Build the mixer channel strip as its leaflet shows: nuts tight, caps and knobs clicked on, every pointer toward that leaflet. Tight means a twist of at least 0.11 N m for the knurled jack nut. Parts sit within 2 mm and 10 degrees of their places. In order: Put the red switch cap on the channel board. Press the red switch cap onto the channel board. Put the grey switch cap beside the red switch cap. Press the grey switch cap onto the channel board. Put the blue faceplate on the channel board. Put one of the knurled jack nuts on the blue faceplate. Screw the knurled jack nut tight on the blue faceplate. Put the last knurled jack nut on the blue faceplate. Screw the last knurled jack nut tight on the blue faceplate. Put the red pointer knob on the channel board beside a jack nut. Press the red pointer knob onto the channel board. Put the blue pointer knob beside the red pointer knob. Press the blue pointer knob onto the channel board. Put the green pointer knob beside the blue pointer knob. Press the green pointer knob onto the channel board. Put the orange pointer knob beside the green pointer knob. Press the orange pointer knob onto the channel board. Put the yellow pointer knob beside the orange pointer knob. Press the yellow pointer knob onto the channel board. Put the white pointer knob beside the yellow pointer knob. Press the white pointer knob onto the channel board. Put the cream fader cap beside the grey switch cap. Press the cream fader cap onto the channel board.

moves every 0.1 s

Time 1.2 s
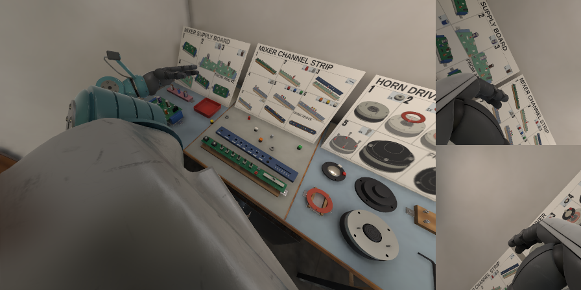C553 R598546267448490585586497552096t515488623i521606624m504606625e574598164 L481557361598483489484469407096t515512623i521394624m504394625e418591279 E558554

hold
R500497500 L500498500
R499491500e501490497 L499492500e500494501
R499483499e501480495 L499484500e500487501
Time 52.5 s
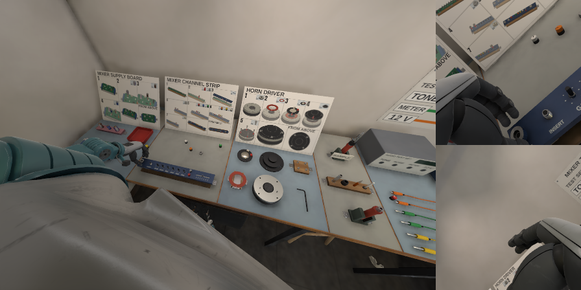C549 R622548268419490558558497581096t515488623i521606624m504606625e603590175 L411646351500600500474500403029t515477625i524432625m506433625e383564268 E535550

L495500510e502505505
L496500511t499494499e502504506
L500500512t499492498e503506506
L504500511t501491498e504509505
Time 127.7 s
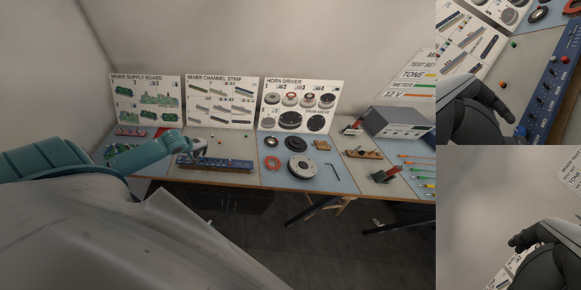C549 R622548268419490558558497581096t515488623i521606624m504606625e603590174 L484640349500600500444500417010t515471624i516435625m507457573e408593291 E535550

L503496510495500493500
L504497512
L505500511499500498500
L504504506
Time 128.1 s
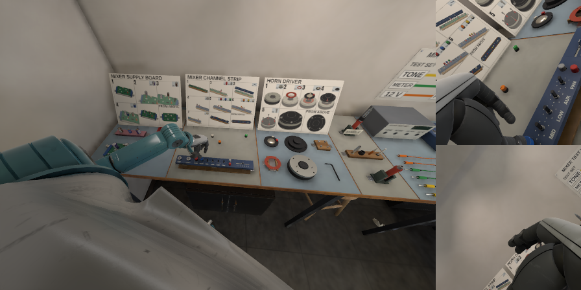C549 R622548268419490558558497581096t515488623i521606624m504606625e603590174 L486639353507600495444500417010t515471624i516435625m507456574e409592294 E535550

L501507502
L500510500
L499512500
L498515499t500500501
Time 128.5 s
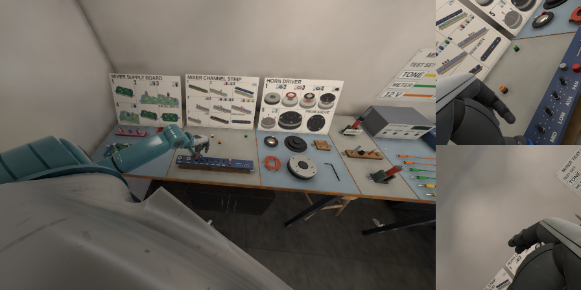C549 R622548268419490558558497581096t515488623i521606624m504606625e603590175 L486641355507600496444501417010t515471623i516435625m507456574e410593295 E535550

L498516499
L498517499
hold
hold
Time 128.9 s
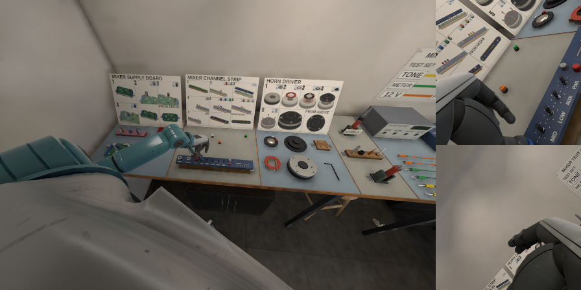C549 R622548268419490558558497581096t515488623i521606624m504606625e603590175 L486641355507600496444500417010t516471624i516435625m507456574e410593296 E535550

L499504499
L500493498
L501490500t499502501
hold
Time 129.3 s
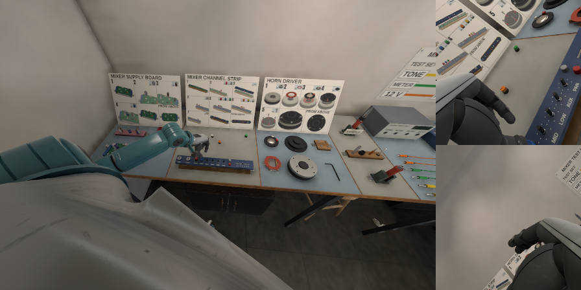C549 R622548268419490558558498581096t515488623i521606624m504606625e603589174 L486639354506600495444499417010t515471625i516435625m507456574e409592295 E535550

L500498499
hold
L501499502501499500500t500502499i499497500
L503495507503494499500t500503499i499496500
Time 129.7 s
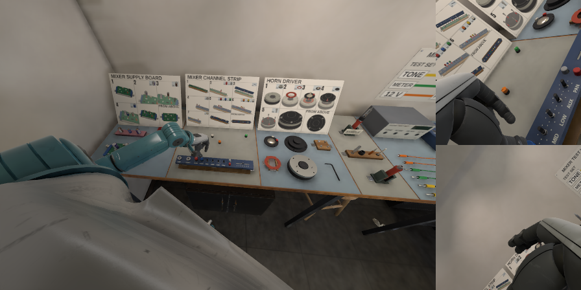C549 R622548268419490558558497581096t515488623i521606624m504606625e603589174 L486638354507600496445500417012t515472625i515434625m507456574e409592295 E535550

L507491514507489498500t500503500
L512494525512482497500i500498500
L516499534516476495500
L517504538517473492500
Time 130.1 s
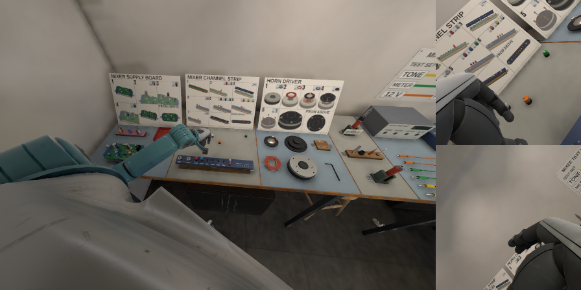C549 R622548268419490558558497581096t515488623i521606624m504606625e603589174 L491636365511599513467516407016t515475625i515431625m507456575e420601291 E535550

L517506536517474491500e553527482
L514506529514479492500e546519486
L510505520511485494500e535512490
L505503510506492497500e519506494
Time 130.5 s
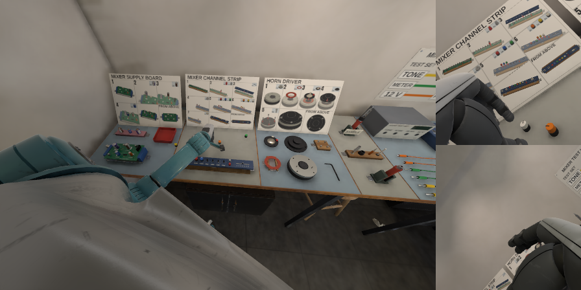C549 R622548268419490558558497581096t515488623i521606624m504606625e603590174 L497638378514592536499536407017t515475625i515431625m507456575e439610285 E535550

L502501503e507502497
hold
hold
B500500499
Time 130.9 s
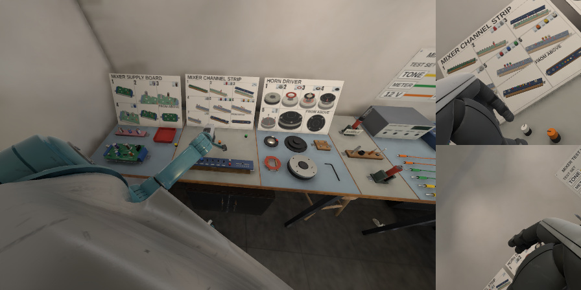C549 R622548268419490558558497581096t515488623i521606624m504606625e603590174 L498638379514591538502538408017t515475625i515431625m507456575e441610284 E535550

B501503490
B503507473
B505512456
B507515444
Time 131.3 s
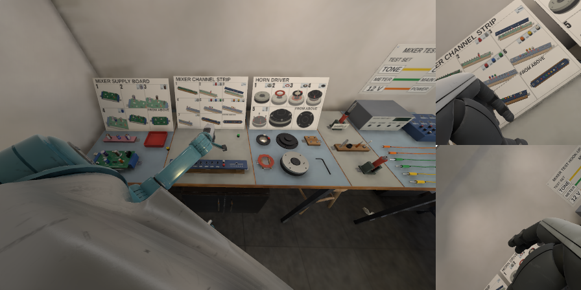C549 R622548268419490558558497581096t515488623i521606624m504606625e604590176 L497638379514591538502538408017t515475625i515431625m507456575e440610283 E535550

B507516439
B507515442
L500500500 B505512453
B503508469
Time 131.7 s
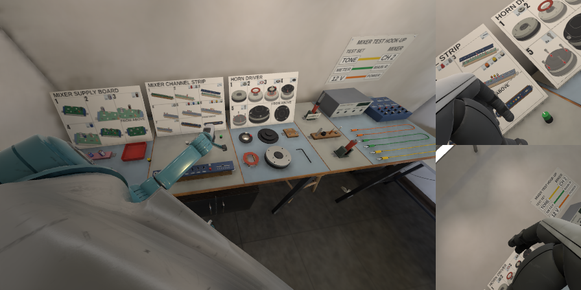C549 R622548268419490558558498581096t515488623i521606624m504606625e604590175 L498639379514591538502538408017t515475625i515431625m507456575e440610283 E535550

B501503487
hold
hold
hold
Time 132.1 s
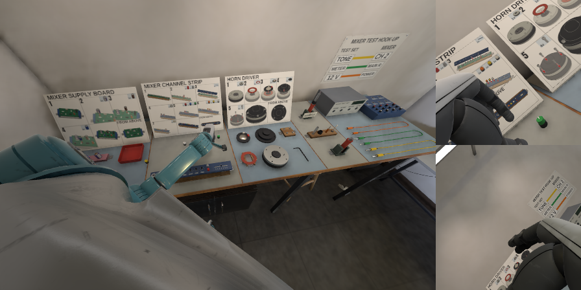C549 R622548268419490558558497581096t515488623i521606624m504606625e603590175 L497638379514591538502538408017t515475625i515431625m507456575e440610285 E535550

hold
L505499513493498502500
L510498527485497504500
L514504537480496506500
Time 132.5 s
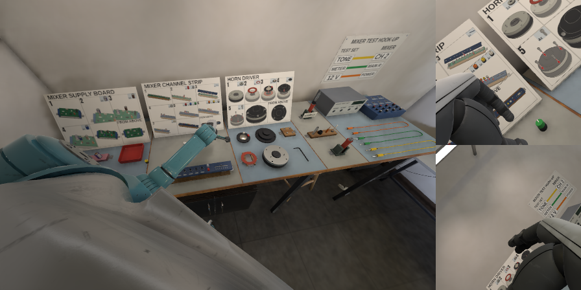C549 R622548268419490558558497581096t515488623i521606624m504606625e603590175 L500638386509596525503525403017t515475625i515431625m507456575e446609293 E535550

L515513541477495507500
L514518535480496507500
L510522522487497504500
L505523510493498502500
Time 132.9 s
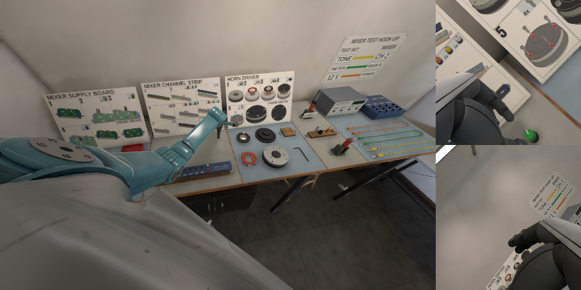C549 R622548268419490558558498581096t515488623i521606624m504606625e603590174 L505647397501600501508501400017t515475625i515431625m507456575e463598311 E535550

L501517504
L500510501
hold
hold
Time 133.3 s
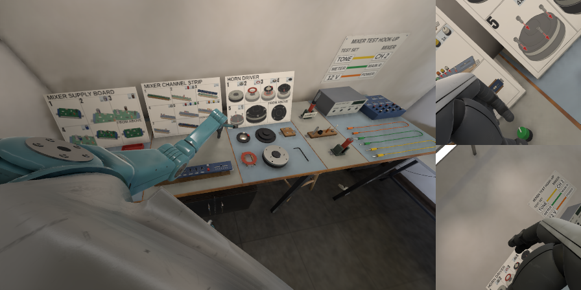C549 R622548268419490558558497581096t515488623i521606624m504606625e603590174 L505651398500600500508500400017t515475625i515431625m507456575e465596313 E535550

hold
L501506500t500494500i500504500
L501511500
L501512500t500494500i500504500
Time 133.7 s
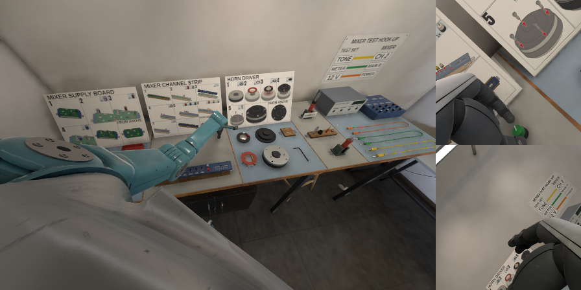C549 R622548268419490558558497581096t515488623i521606624m504606625e603590174 L505654398500600500508500400010t515471625i515434625m507456575e466596313 E535550

L500509500t500495500i500504500
Lt500495500i500504500
Lt500495500i500504500
L500500500t500495500i500505500
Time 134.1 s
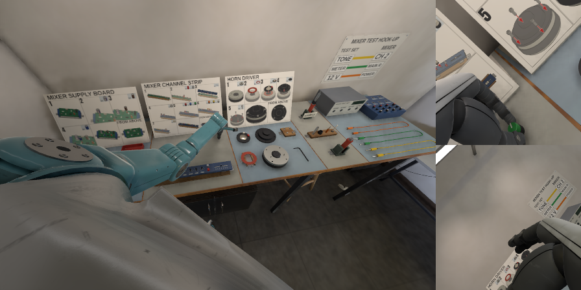C549 R622548268419490558558497581096t515488623i521606624m504606625e603590174 L505655398500600500508500400004t515466625i515437625m507456575e467596313 E535550

Lt500498499i500501499
Lt501495498i501505498m500500498
Lt501491496i501509497m500500497
L500499500t501490496i502510497m500500497
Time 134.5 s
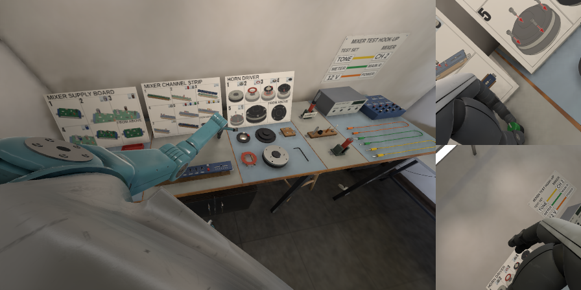C549 R622548268419490558558497581096t515488623i521606624m504606625e603590174 L505655398500600500508500400001t515464624i515439625m507456572e467596313 E535550

L500491498501501500500t501491497m500500497
L499481495503500499500m500500497
L496472485508500497500m500500497
L493468474514500495500m500500497
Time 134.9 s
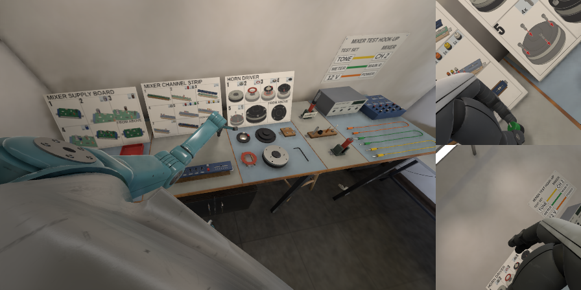C549 R622548268419490558558498581096t515488623i521606624m504606625e603590174 L504646394503600508508508401001t516464624i516439625m507456569e462600308 E535550

L490473463519499492500
L489480460521499491500m500500497e461524448
L491488465517500492500
L494494476512500495500m500500497
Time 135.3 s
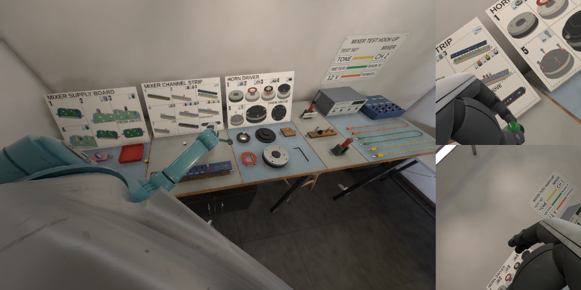C549 R622548268419490558558497581096t515488623i521606624m504606625e603590175 L501638380514593534511532406001t516464624i516439625m507456566e447610289 E535550

L497498488507500497500
L500500496m500499498
hold
hold
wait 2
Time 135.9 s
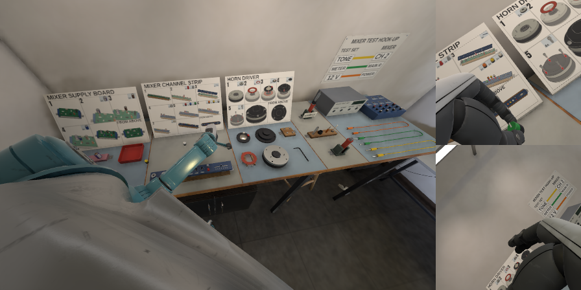C549 R622548268419490558558497581096t515488623i521606624m504606625e603590174 L500638378516591538511536407002t516464624i516439625m507455563e445611284 E535550

hold
L500501500
hold
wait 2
B496502500
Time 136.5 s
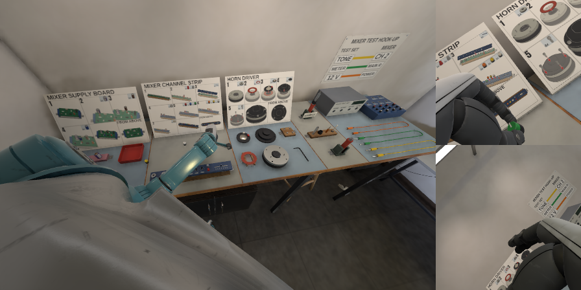C549 R622548268419490558558497581096t515488623i521606624m504606625e603590174 L500638378516591538511536407002t516464624i516439625m507455563e445611284 E535550

B486507500
B472514500
B460519500
B453522500
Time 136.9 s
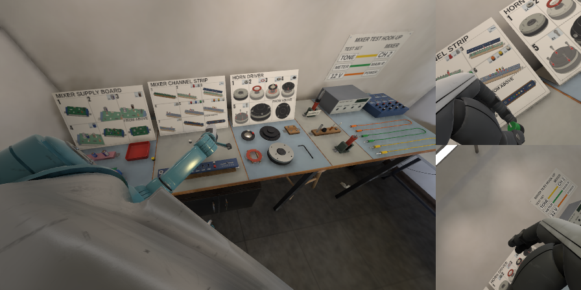C549 R622548268419490558558498581096t515488623i521606624m504606625e603590174 L500638378516591537511536407002t516464624i516439625m507455563e444611284 E535550

B454523500
B460520500
B471514500
B486507500
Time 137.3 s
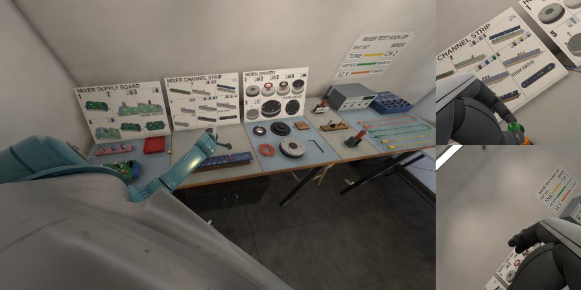C549 R622548268419491558558497581096t515488623i521606624m504606625e604590175 L501638378516591538511536407002t516464624i516439625m507455563e446611284 E535550

hold
hold
L501501501
hold
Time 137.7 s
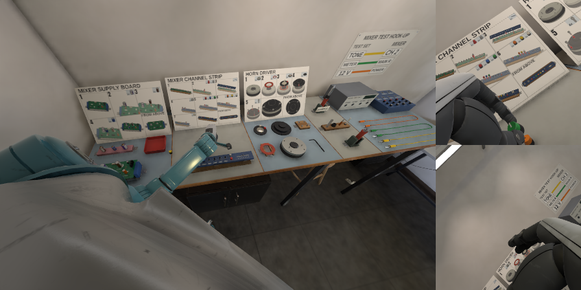C549 R622548268419490558558498581096t515488623i521606624m504606625e602590174 L500638378516591538511536407002t516464624i516439625m507455563e444611284 E535550

hold
hold
hold
hold
